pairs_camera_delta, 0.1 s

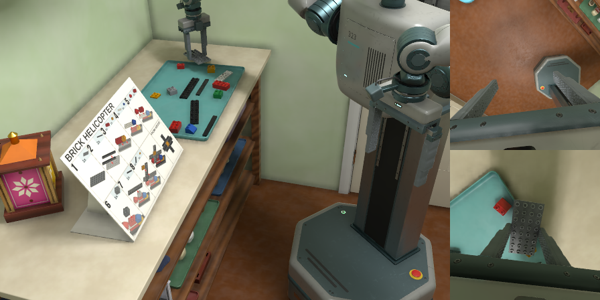R -120 -409 2063, 5 80 59, 83 -36 43, 63. L 363 26 1028, 5 80 60, -51 -49 70, 128. Base. Camera 1757, -5 -80 -60

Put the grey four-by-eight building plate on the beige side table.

R: position x=+24 y=-14 z=+19 rotation rx=-0.3 ry=-8.9 rz=-7.3 grip=-10 | L: position x=+0 y=+0 z=+0 rotation rx=+0.0 ry=+0.0 rz=+0.1 | base forward=+0 left=+0 turn_left=+0.0
